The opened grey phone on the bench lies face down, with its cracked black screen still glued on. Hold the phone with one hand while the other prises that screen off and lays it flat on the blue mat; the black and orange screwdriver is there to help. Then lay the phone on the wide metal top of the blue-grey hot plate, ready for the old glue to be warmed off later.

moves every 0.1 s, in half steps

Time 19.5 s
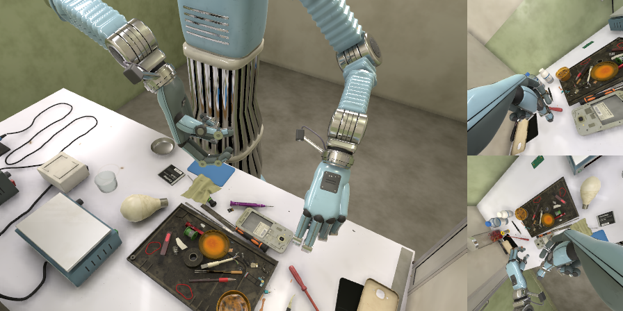C546 R498599354595494470504600493035t516564627i525615627m506615627r491563572l480561563e405551427 L540644329500600500538500593023t516431628i526391627m507391627r491437571l479440563e584593432

R576496486603594382500e521588516
R549502473613592384500e524588521
R524518465617588388500e528586525
R506540463617586394500
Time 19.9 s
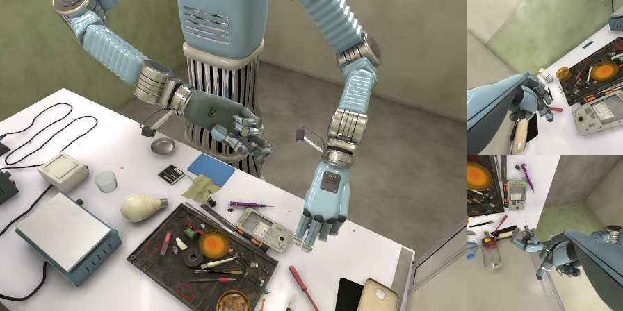C546 R507600346535490407585545527035t516564627i525615627m506615627r491563572l480561563e410569430 L540644329500600500538500593023t516431628i526391627m507391627r491437571l479440563e584593432

R491560469616582398500
R483578480610576404500
R480590492604570412500
R484594504595564422500
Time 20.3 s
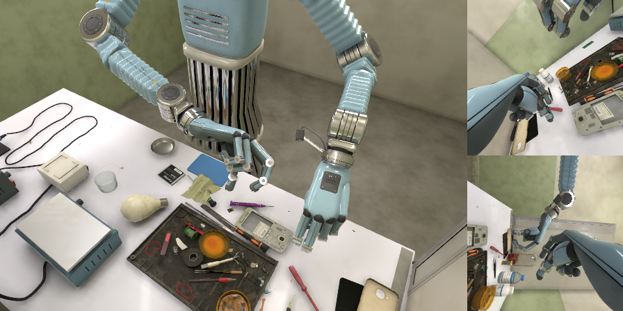C546 R503620341498561421592471475035t516564627i525615627m506615627r491563572l480561563e417584437 L540644329500600500538500593023t516431628i526391627m507391627r491437571l479440563e584593432

R490590516583558433500
R494582523571548446500e524536521
R496568524556538457500e518524516
R499550521542530469500e514518514
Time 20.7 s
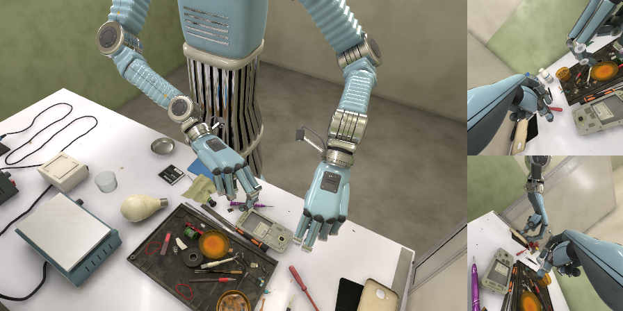C546 R502639347509593464559466427035t516564627i525615627m506615627r491563572l480561563e423592442 L540644329500600500538500593023t516431628i526391627m507391627r491437571l479440563e585593432

R500532517527520482500e510512510
R501514510511508491500e504506504
R500504503503502497500
hold
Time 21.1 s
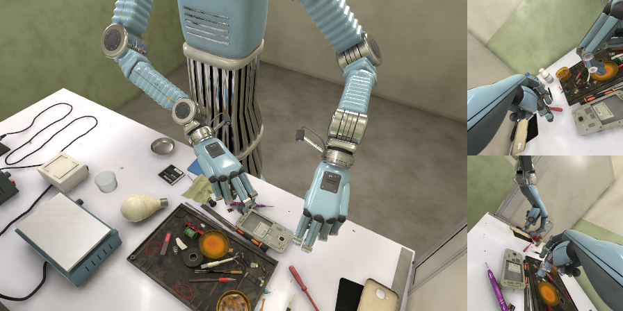C546 R503644350515596475549471418035t516564627i525615627m506615627r491563572l480561563e424594443 L540644329500600500538500593023t516431628i526391627m507391627r491437571l479440563e585593432

R500498500
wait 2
R504520501 L499524501
R507542501 L499548501
R507552501 L500558500
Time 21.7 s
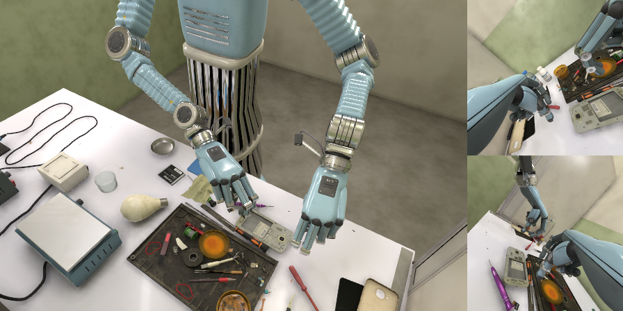C546 R503648350515596475549471418035t516564627i525615627m506615627r491563572l480561563e427596444 L540649329500600500538500593023t516431628i526391627m507391627r491437571l479440563e583595432

R507552501 L500556500
R506550503 L501554501
R506542503 L501546501
R504524501 L500526500
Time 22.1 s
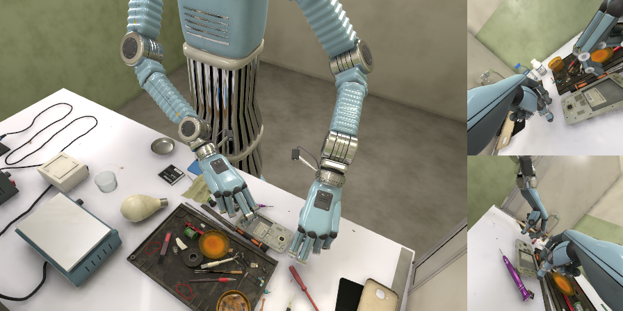C546 R505659350515596475549471418035t516564627i525615627m506615627r491563572l480561563e435600447 L540661329500600500538500593023t516431628i526391627m507391627r491437571l479440563e580597432

hold
hold
hold
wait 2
R499502501 L500502500
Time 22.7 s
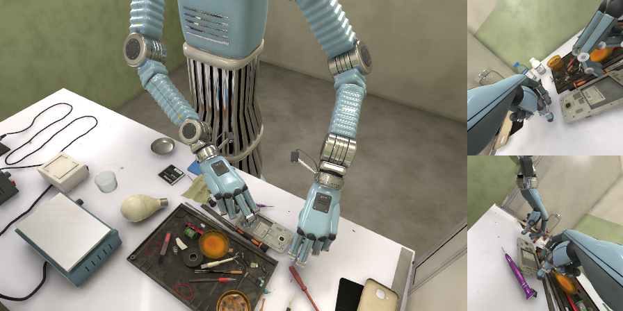C546 R505660350515596475549471418035t516564627i525615627m506615627r491563572l480561563e436600447 L540662329500600500538500593023t516431628i526391627m507391627r491437571l479440563e580598432

R499506501e500496494 L500506500
R500508500 L499508501
R500508500 L499510501
R500510500 L500510500
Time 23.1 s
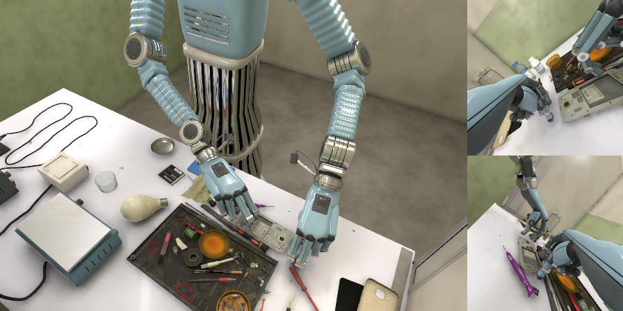C546 R505662350515596475549471418035t516564627i525615627m506615627r491563572l480561563e437600447 L540664329500600500538500593023t516431628i526391627m507391627r491437571l479440563e579598432

R500510500 L500510500
R501508501 L500508500
R499508501 L499510501
R499508501 L499510501
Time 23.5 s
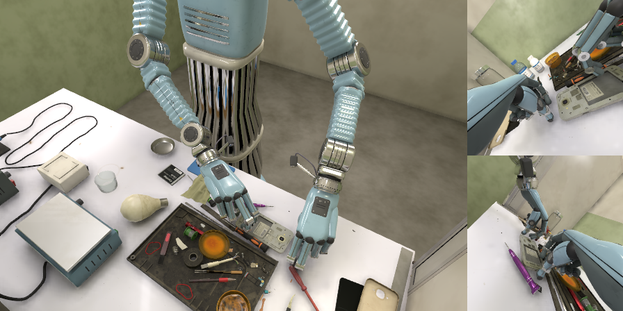C546 R505664350515596475549471418035t516564627i525615627m506615627r491563572l480561563e439601447 L540666329500600500538500593023t516431628i525392627m507391627r491437571l479440563e578598431

R500500500 L500500500
hold
L500500500
Lt500500499
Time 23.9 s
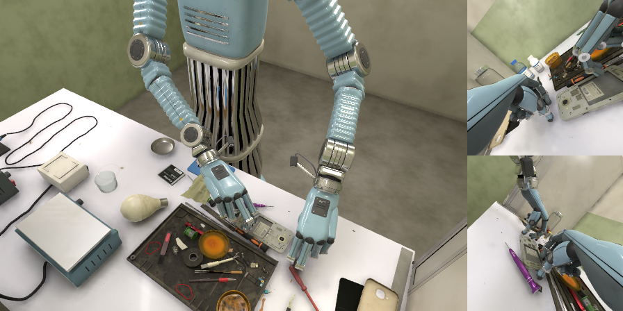C546 R505664350515596475549471418035t516564627i525615627m506615627r491563572l480561563e439601447 L540666329500600500538500593023t516431628i526391627m507391627r491437571l479440563e578598431

hold
hold
L499500501
R503498497 L494500506499502499500t500500501i500499501
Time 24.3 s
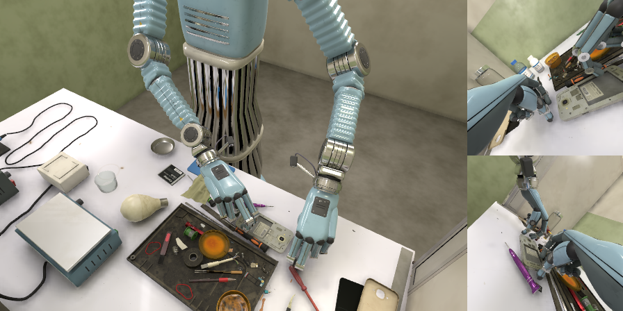C546 R505664350515596475549471418035t516564627i525615627m506615627r491563572l480561563e439601447 L540666329500600500538500593023t516431627i526391627m507391627r491437571l479440563e578598431

R506498494 L492500509
R508498494 L490500507
R508498494499500501500 L490502507
R508498494 L490502507
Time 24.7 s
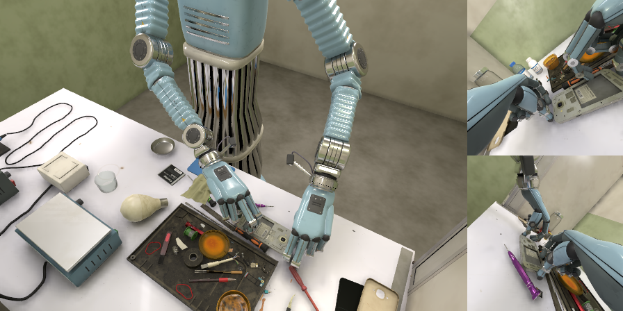C546 R507664349515596474549471418035t516564627i525615627m506615627r491563572l480561563e441600446 L538665331500600499538500592023t516431628i525391628m507391627r491437571l479440563e578599432

R508500494 L492502509
R508500494 L492502509
R508498494 L489502509i501501500
Lt501500499
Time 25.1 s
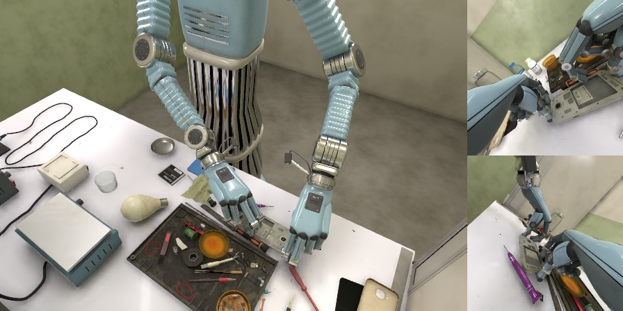C546 R508664348514596475549471418038t515560627i525615627m506615627r491563572l480561563e443599445 L537665331501600499538500592023t515431628i525390628m507391627r491437571l479440563e577600434

hold
Rt502505500
Lt502500500i500502499
Rt503506499
Rt503507499 L492502506
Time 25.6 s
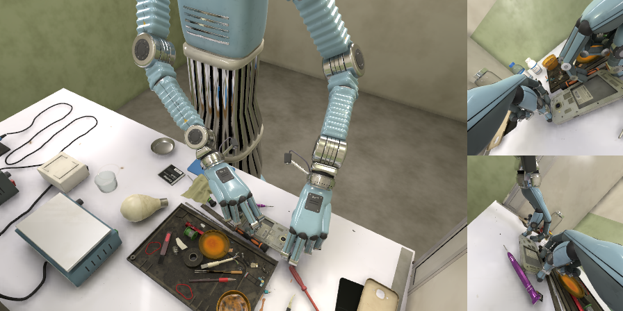C546 R508664348514596475549471418038t515561627i525615627m506615627r491563572l480561563e443599445 L537665331501600499538500592023t515431627i525391627m507391627r491437571l479440563e577600434

Rt503507499 L492500506
R510494499t503507499 L492496506i501502500
R510488499 L492490506t502500501
R510484499 L490486504
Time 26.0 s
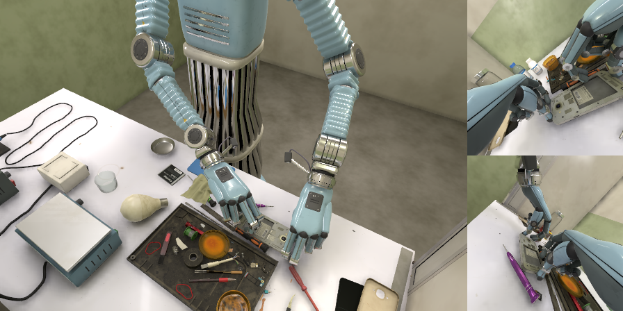C546 R507663348513596475549472418035t516564627i525615627m506615627r491563572l480561563e442599445 L537664332501600499538500592023t516431628i526390627m507391627r491437571l479440563e577600434

R510482499 L489486506t502500501
R506486500 L494486503
R500488500t499497500 L500486500t499500500i499500500
R499488501t498495501e484490490 L500486500i499499500
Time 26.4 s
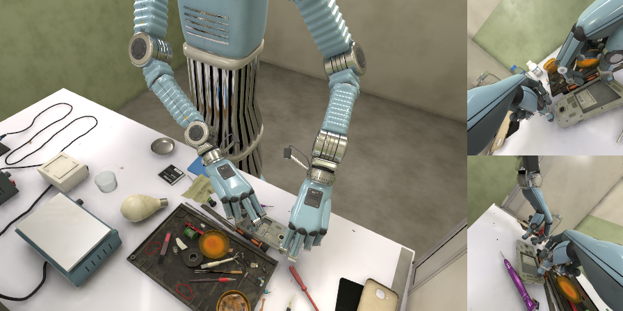C546 R509660348514596475549471418031t518568626i525615627m506615627r491563572l480561563e441599444 L536661332501600500538500592022t517431628i526392627m507391627r491437571l479440563e578600435

R499488501e482488487 L500486500
R497488500e484490490 L500486500
R500488500e487494493 L499488501
Re493496496 L500492500
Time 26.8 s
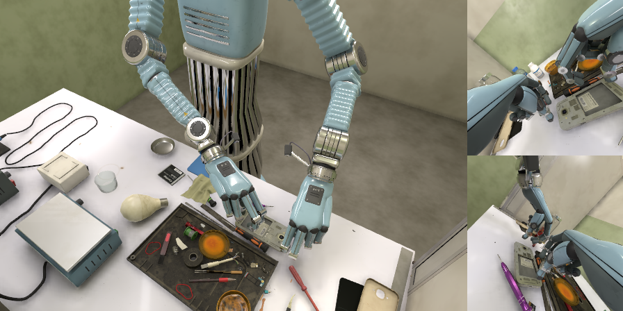C546 R509657348515596474549471418035t516564627i525615627m506615627r491563572l480561563e438597442 L536659332500600500539500592023t516431628i525392627m507391627r491437571l479440563e578599435

L500496500
hold
hold
R493498507500498500500 L508504500500498500500
R484500513 L514508497500496500500
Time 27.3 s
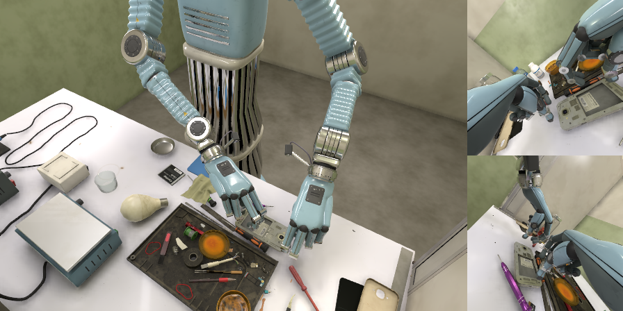C546 R508657348515596474549471418035t516564627i525615627m506615627r491563572l480561563e436596442 L537659332500600500538500592023t516431628i525392627m507391627r491437571l479440563e579599435

R483508511500498500500 L511514497
R489516509 L504520499500498500500
R494518503500498500500 L500522500
R497520500 L499522501
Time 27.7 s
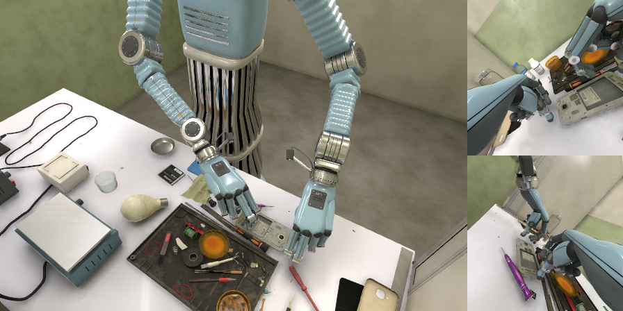C546 R505660350515596475551471419035t516564627i525615627m506615627r491563572l480561563e435598444 L538663332500600500536500593023t516431628i525392627m507391627r491437571l479440563e578600435

R500520500 L497518503
R503518500 L496510504
R504510499 L493504504
R506504497 L492502506
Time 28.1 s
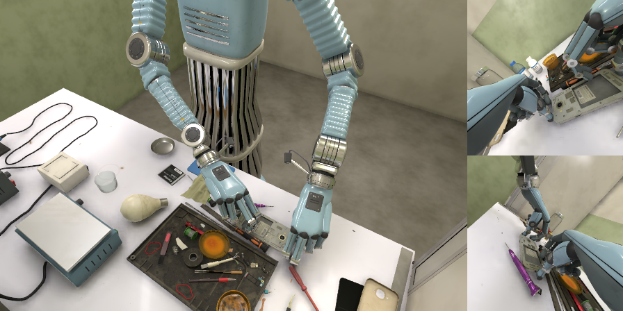C546 R506664349515596475551471419035t516564627i525615627m506615627r491563572l480561563e439599445 L537665332500600500536500593023t516431628i525392627m507391627r491437571l479440563e576601435

R506500494 L492502506
R507500496 L490502507t500500499
R510502496 L489502509
R510502496 L487502510t501500499i501500500
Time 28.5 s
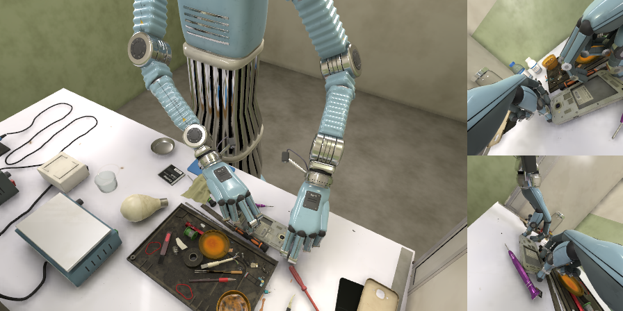C546 R507664349514596475551471419039t515560627i525615627m506615627r491563572l480561563e441598444 L537665333501600499536500593023t515431627i525391627m507391627r491437571l479440563e575602436

Rt502505499 Lt502500500
hold
R506502497t503507499
Rt503507499 Lt503501501
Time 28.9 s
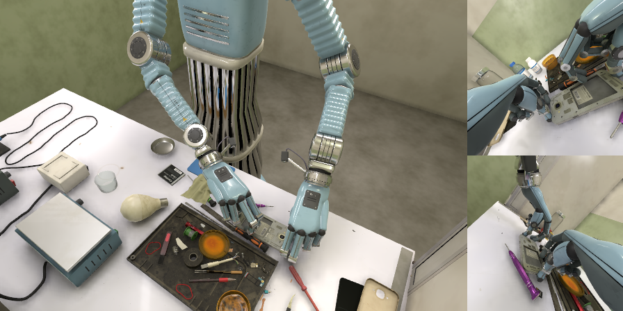C546 R507664349514596476551472419038t515561627i525615627m506615627r491563572l480561563e441598443 L537665333501600499536500593023t515430627i525390627m507391627r491437571l479440563e575602436

Rt503507499 Li501502501
Rt504507499
Rt504507499
R510498496t504507499 L486500506t503501500i501502500
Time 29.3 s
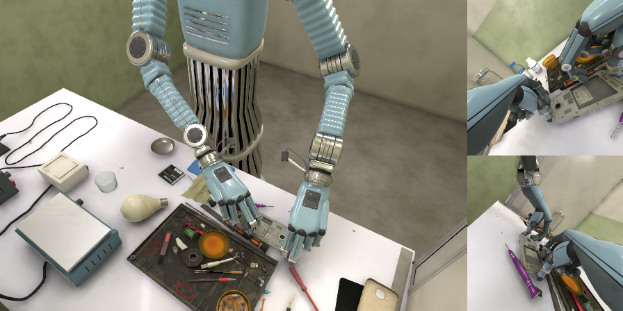C546 R507664349513596476551473418037t516562627i525615627m506615627r491563572l480561563e440598443 L537665333501600499536500593023t515431628i525390628m507391627r491437571l479440563e575602436

R510494496t503507499 L486498506
R510492496t503508499 L486496506t504501500i501502499
R513488496 L487492507i501502499
R514484497 L487490507
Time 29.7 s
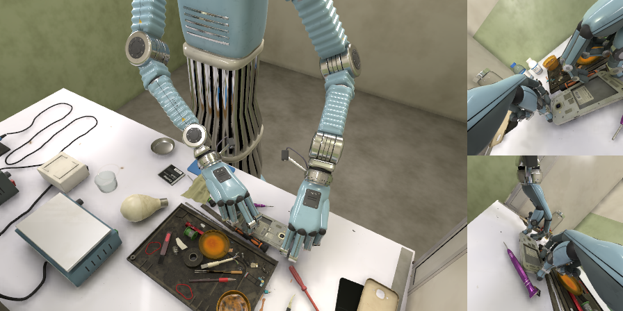C546 R506664348513596476551472418036t516562627i525615627m506615627r491563572l480561563e440598443 L537664333501600499536500593024t516432627i526391627m507391627r491437571l479440563e575602437

R516478499 L487488507t503500500i501502500
R516474499t503508499 L487484507
R503482500t501502500 L494480503t500499500i500501500
R499482501t498496501 L500480500t498499500i499499500
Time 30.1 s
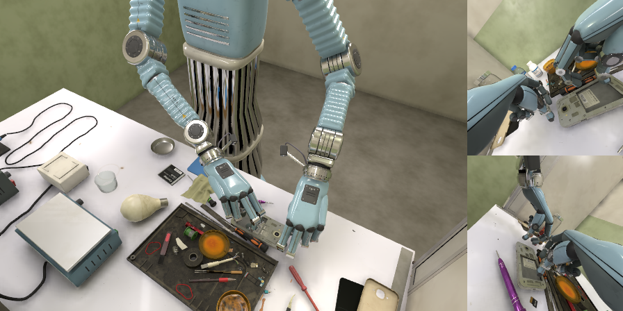C546 R508659348515596475551471419029t519569626i525615627m506615627r491563572l480561563e438597442 L535660334500600500536500593022t519431627i526393627m507391627r491437571l479440563e576601437

R499484501t498494501 L503482500t497499500i499498500
R500490500 L501488501
hold
hold
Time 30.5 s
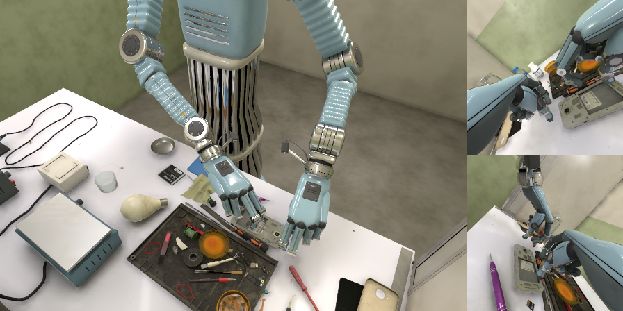C546 R508657348515596475551471419035t517564627i525615627m506615627r491563572l480561563e436596442 L535658334500600500536500593023t516430627i526391627m507391627r491437571l479440563e577601437

hold
hold
hold
hold
hold
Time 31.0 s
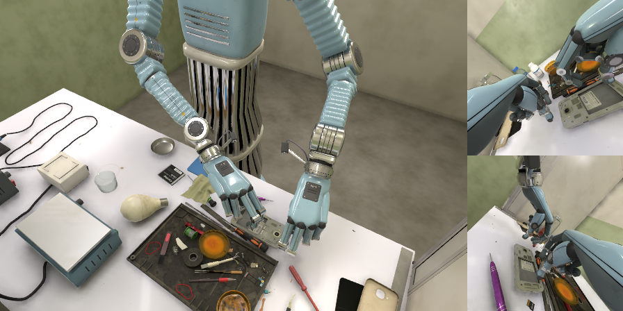C546 R508657348515596475551471419035t517564627i525615627m506615627r491563572l480561563e436596442 L535658334500600500536500593023t516431627i526391627m507391627r491437571l479440563e577601437

Re496492493
Re493484484
hold
Re493480482
